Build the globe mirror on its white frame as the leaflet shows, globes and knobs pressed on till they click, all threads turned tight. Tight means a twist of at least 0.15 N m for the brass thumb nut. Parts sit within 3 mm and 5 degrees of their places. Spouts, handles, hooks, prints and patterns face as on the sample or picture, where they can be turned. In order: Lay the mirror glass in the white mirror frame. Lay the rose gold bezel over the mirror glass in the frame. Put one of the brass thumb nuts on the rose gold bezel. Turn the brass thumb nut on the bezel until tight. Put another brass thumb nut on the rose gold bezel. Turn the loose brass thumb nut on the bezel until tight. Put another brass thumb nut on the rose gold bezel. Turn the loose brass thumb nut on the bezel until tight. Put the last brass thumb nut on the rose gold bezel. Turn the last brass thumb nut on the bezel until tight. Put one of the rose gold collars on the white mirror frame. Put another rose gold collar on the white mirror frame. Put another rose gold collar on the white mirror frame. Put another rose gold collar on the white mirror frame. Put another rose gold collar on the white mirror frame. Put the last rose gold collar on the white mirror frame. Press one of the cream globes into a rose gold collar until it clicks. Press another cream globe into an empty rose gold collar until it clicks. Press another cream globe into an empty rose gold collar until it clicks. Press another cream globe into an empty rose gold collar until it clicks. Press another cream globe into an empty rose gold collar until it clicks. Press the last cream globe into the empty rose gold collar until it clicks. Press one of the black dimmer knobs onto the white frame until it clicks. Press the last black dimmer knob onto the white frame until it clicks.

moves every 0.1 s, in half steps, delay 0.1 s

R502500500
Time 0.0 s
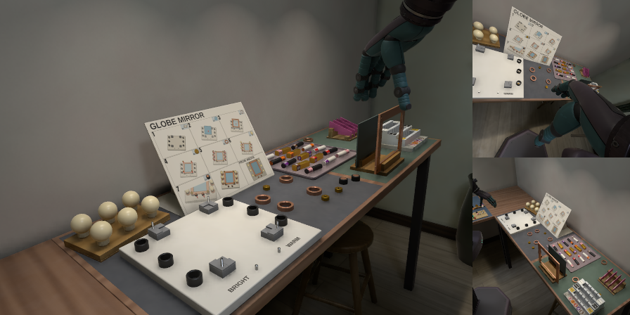C518 R563522397500600500475500597096t515488623i521606624m504606625r487607622l472604602e650434396

hold
Ri501500500r500489501l500498501
Ri502500500m501500500r500458494l502476507
Ri502500500m502500500r502437467l506446496
Rm502500500r503451448l507440468
Rl505463455
Rl501490466
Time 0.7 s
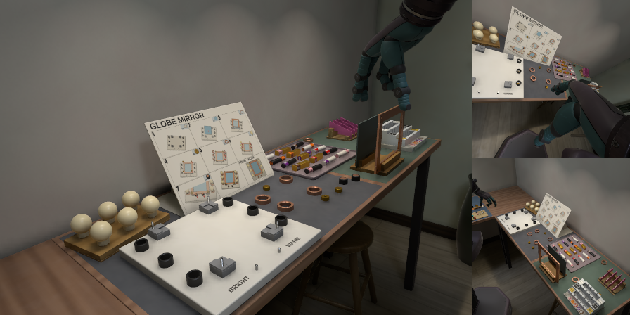C518 R563522397500600500475500597096t515488623i523606624m506606625r490540574l479538576e650434396

hold
Rt500501500i500499500m500499500r500501495l500501494
R510500517t500512501i500485501m500488500
R520502544500498500500t500512501
R530504578500496500500t500514501i501488500m500488500
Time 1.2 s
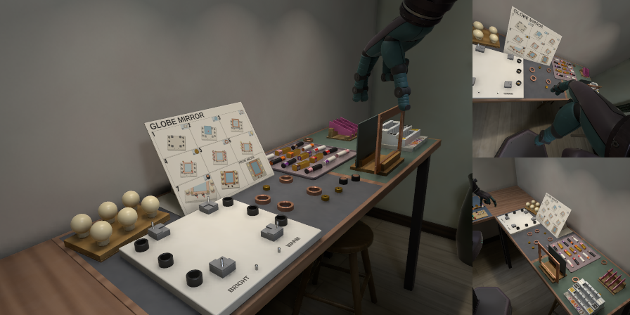C518 R564522398500600500475500597087t515495624i523595626m506599625r490540567l479539560e652434397

R539506605t500513500i501489500m500488500
R545510621t500513500i500488500m500488500
R550512628500502500500t500513500i500488500m500488500
R551512631500506500500t500511500i500488500m500488500
R551512631500512500500t500510500i500488500m500488500
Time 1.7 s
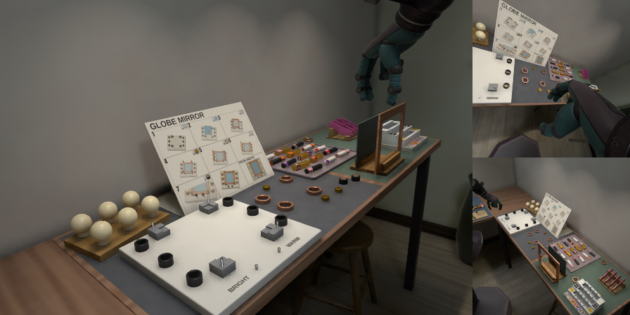C518 R572524421501600500473500596049t515515625i524577625m506580625r490540566l479539560e662433397

R551514631502514500500t500509500i500495500m500488500
R549516630501514502500t500508500i500495500m500495500
R549518630501514502500t500503500m500496500
R551520631502512500500i500498500
R551520631t501506498i499496499m500495498r500500499l500501499
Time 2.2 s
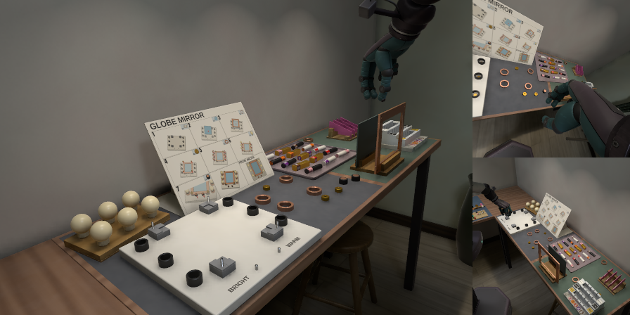C518 R583528450500600500483500599026t515526625i524566626m506567626r490540566l479539560e663433396

R551520631500504500500t500501500i499500500m500499500r500499500l501500500
R551520631500498500500i500501500m500501500r500499500
R551522631502494500500r500500501
R551522631502486500500
R550524628501480502500
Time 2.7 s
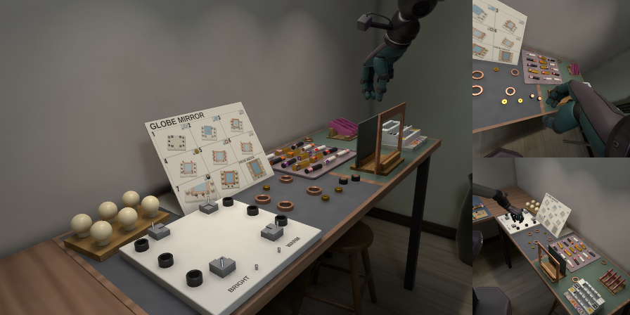C518 R591532475500600499482501598025t515527624i524566625m506566625r490540566l479539560e655434400

R550522626501474502500r500500499
R549522622502470500500
R546520617502466500500
R545522613502464500500e494518589
R546522611504464501500e508522597
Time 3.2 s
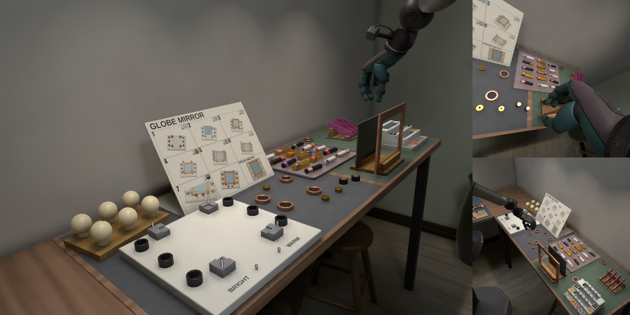C518 R600537500500600499463501593025t515527625i524566625m506567625r490540566l479539560e649436414

R547524615504462501500e528530610
R548526620504458501500e549540624
R548530626501458502500
R550532626501460502500
R551536624501464502500
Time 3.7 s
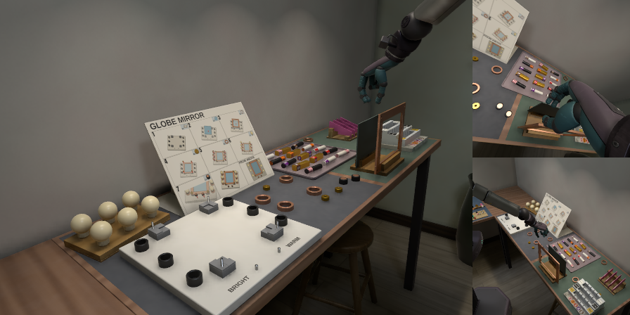C518 R609543525500600499439501579025t515527625i524566625m506567625r490540566l479539560e657444439

R550540620501470502500
R542546604502478500500
R533550581502486500500
R521538549502492500500
R511520523
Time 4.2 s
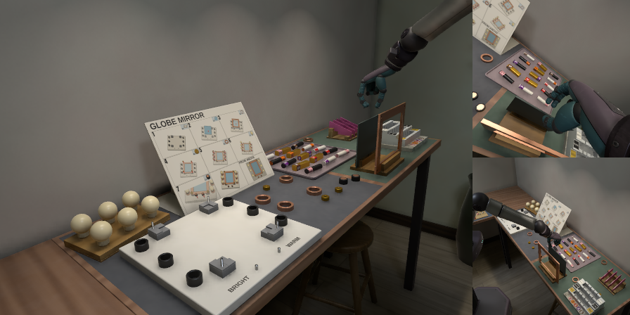C518 R618553548500600500426500567025t515527625i524566625m506567625r490540566l479539560e665459459

hold
hold
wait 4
R501498496
hold
hold
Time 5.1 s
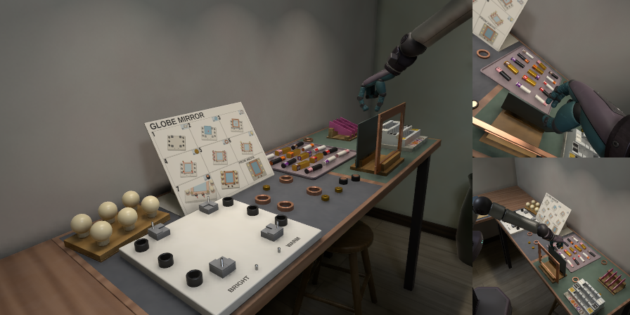C518 R619554549500600500425500566025t515527625i524566625m506567625r490540566l479539560e665460459

hold
R505520503
R508540510
R507552512
R504548509
R501540502
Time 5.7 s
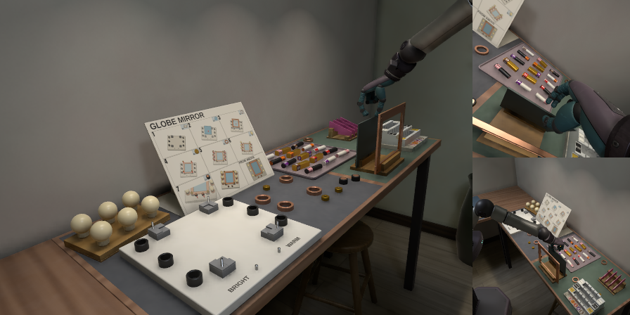C518 R620561551500600500425500566025t515527625i524566625m506567625r490540566l479539560e666464463

R502532500
R500522498
hold
hold
hold
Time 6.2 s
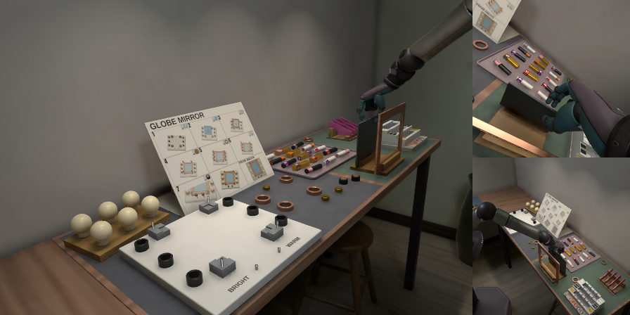C518 R620566551500600500425500566025t515527625i524566625m506567625r490540566l479539560e667466465

hold
R502498500t500506500i500495500m500496500
hold
Rt500505500i500495500m500495500
Rt500505500i500495500m500495500
Rt500505500i500495500m500495500
Rt500505500i500495500m500495500
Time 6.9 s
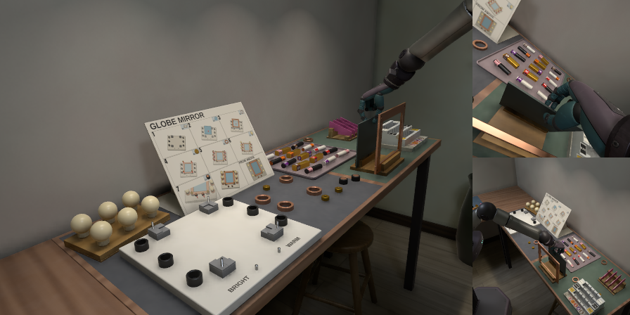C518 R620566552500600500425500566009t515535625i524558626m506559625r490540566l479539560e667467465

Rt500505500i500495500m500495500
Rt500505500i500495500m500495500
Rt500502500i500495500m500495500
Rt500510497i499495498m500497498
R500500498t503527488i497489494m499490494r500501498l500500498
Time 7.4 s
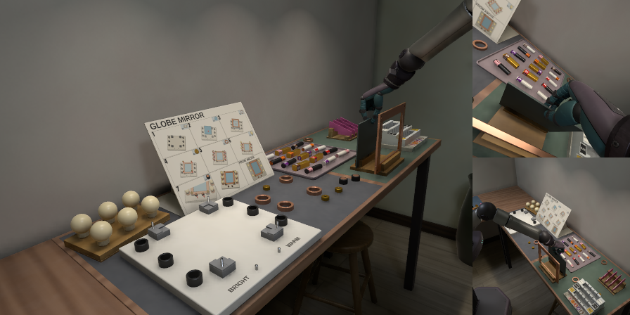C518 R620566552500600500425500566001t515537625i524554626m506554626r490540566l479539560e667467465

Rt505541477i495482490m499484489r500500497l500500497
R500490498t506542474i495479489m499481488r500500497
R500478498r500500497l501500497
R502462499i495478489r500500497
R499450496r500500497l501501498
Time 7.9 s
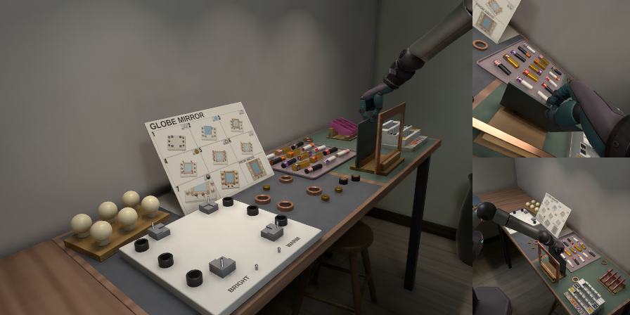C518 R620564552500600500425500566000t514541624i523554625m505554625r491540561l479539555e667466464

R486440484500496500500r500500497l500500498
R467440467500492500500
R443446442502484500500r499501497l500500498
R423456422501476502500
R410464409501470502500
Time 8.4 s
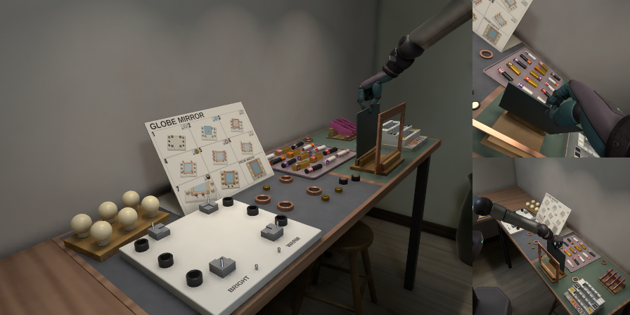C518 R612553544499600501420499560000t515541624i524554625m505554625r490541557l479539552e665458458

R403470403501468504500r500501499l500501499
R401476402501468504500
R400480400501468504500
R400482400503468505500r500502499l500501499
R402484400503468505500
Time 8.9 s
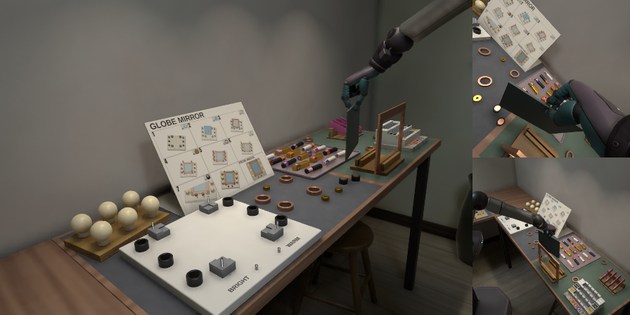C518 R593549526497600501410497543000t515541624i524554625m505554625r490541557l478540552e662453452

R402484400501468504500
R402484400501468504500e471492491
R401486402501468504500e469496494
R400486400501466504500e466498497
R400488400500466506500e465502501
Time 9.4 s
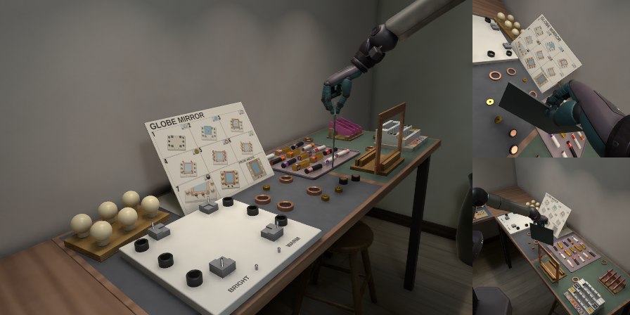C518 R570546504493600502402493518000t515541624i524554625m505554625r490543556l478541551e657451450

R402488400500468506500
R402490400499468506500
R402490400499468504500
R401490402499468504500
R401492402500468506500
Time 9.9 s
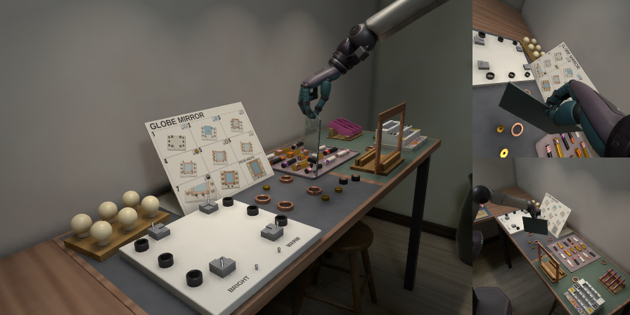C518 R548545484490600499401490495000t515541624i524554625m505554625r490543556l478541551e647453451

R401492402500468506500
R402492400499468506500
R402492400499468506500
R402494400499468506500
R401494402499468506500
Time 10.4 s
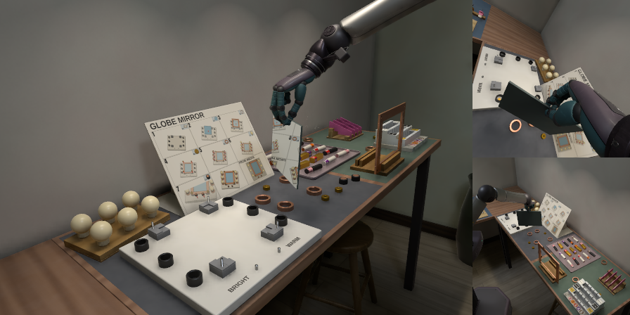C518 R527544464487599496405487472000t515541624i524554625m505554625r490543556l478541551e635458452

R401496402499468504500
R401496402499468504500
R402498400499468506500
R402498400499468506500
R404500401497468505500
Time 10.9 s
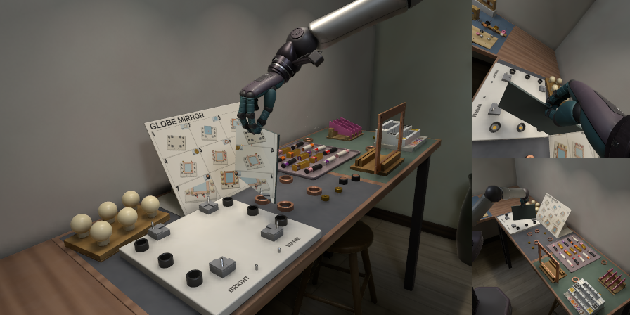C518 R508544445486599492413484453000t515541624i524554625m505554625r490543556l478541551e617467451

R402502400497468505500
R403504403497468505500t506540476i494477488m499480488l500501500
R403508403497468505500
R406514408499470504500
R418524417499476504500
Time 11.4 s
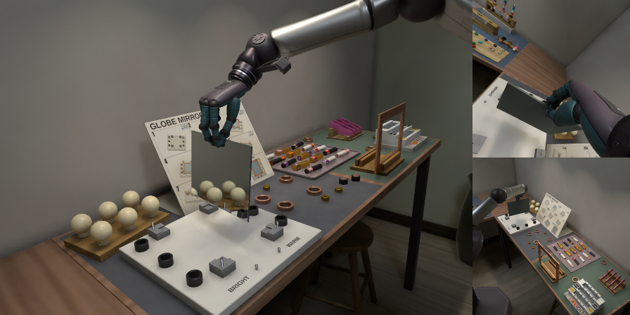C518 R487546425486598487427480435000t515541624i525553625m507554625r490543556l478542551e596484443

R436530434499482504500
R461522459
hold
hold
R503496497
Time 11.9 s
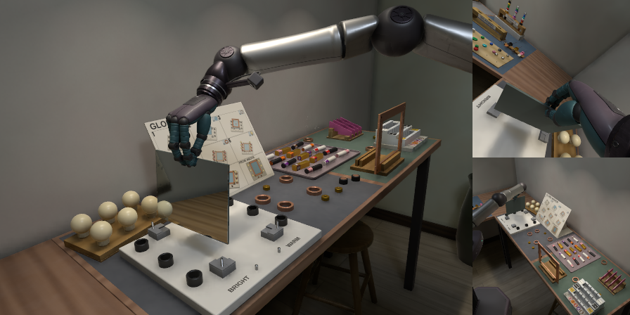C518 R476551415486598485434479428000t515541624i525553625m507554625r490543556l478542551e586495436

hold
hold
hold
Rt507540475m497480487
hold
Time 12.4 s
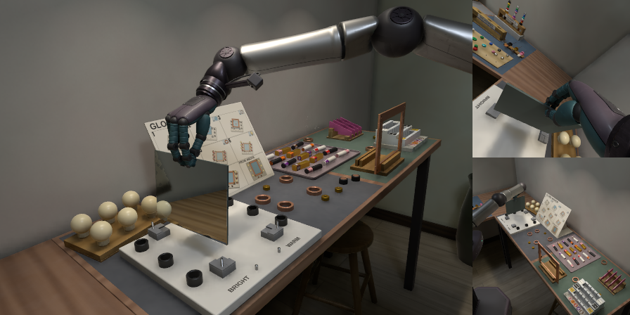C518 R476551415486598485434479428000t515541624i525553625m507554625r490543556l478542551e586495436

hold
hold
R504496499
hold
R506494500
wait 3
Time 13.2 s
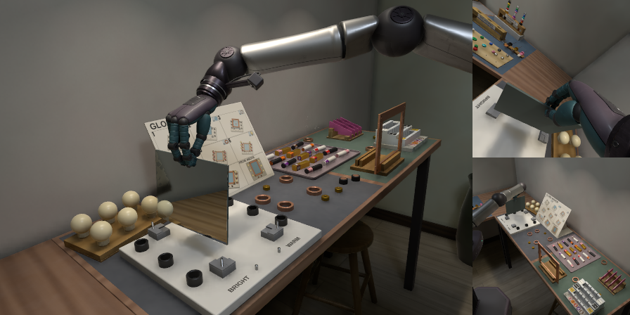C518 R476551415486598485434479428000t515541624i525553625m507554625r490543556l478542551e586494436

R504510501502506500500
R505522505501510502500
R505530505501510502500
R503528503
R502520499
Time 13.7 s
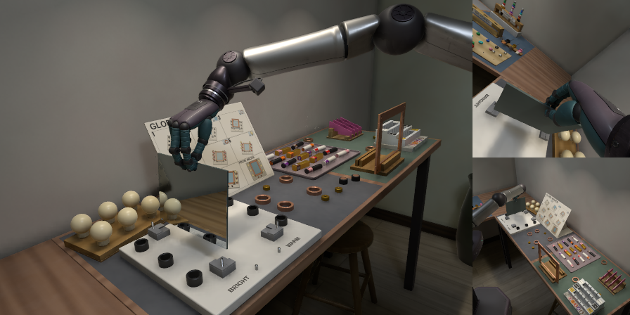C518 R476555416484598486431479431000t515541624i525553625m507554625r490543556l478542551e588494438

hold
hold
hold
hold
Rt508540476i493478488m497479486
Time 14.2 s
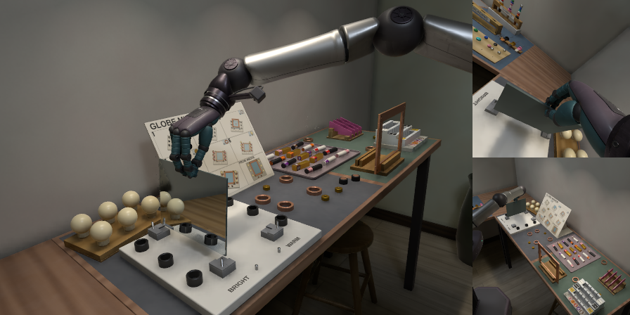C518 R476557416484598486431479431000t515541624i525553625m507554625r490543556l478542551e588494438

hold
hold
R505500497502502500500
R505502495501502502500
R503504497
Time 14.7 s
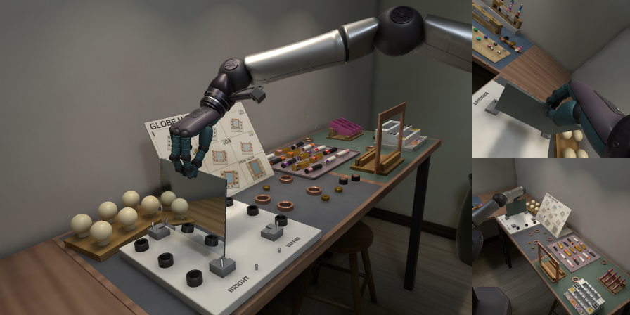C518 R476558415483598487430479432000t516541624i525553625m507554625r490543556l478542551e588494438

R503502497
R505502497
R505498495
hold
R505496497500500500500
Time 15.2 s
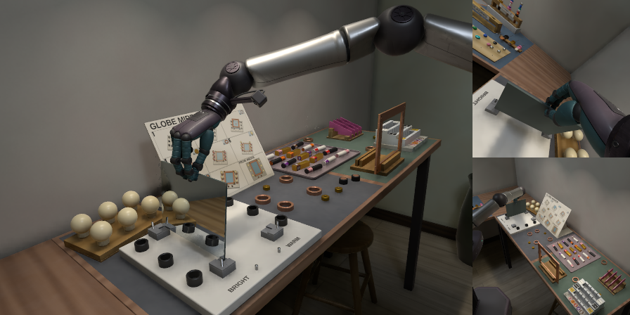C518 R476559415483598487430479432000t516541624i525553625m507554625r490543556l478542551e588494439

R502498500499500498500
R500500502
R497502503499500498500
R500504502
hold
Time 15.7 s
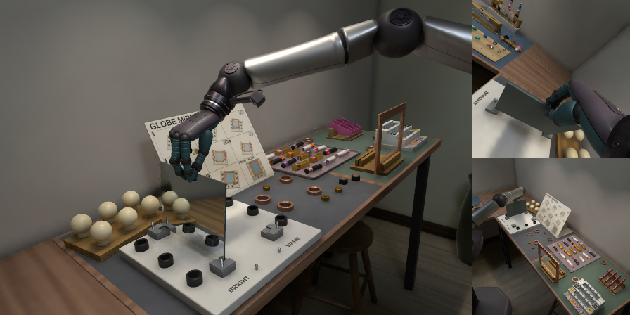C518 R476560416485598486430479432000t516541624i525553625m507554625r490543556l478542551e587496438

hold
hold
R502496499
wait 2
R508500502498500501500t505531484i495483492m498484491
R511502507497500503500t502511496i498494498m499494497
